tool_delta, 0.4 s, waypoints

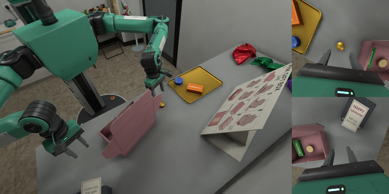R -300 515 185, 14 98 -11, -65 1 -76, 41. L 15 594 509, 16 98 -14, -64 0 -76, 62. Base. Camera 695, -7 77 63, 100 9 0

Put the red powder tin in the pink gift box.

R500500500 L498501583500500500500 B500500500
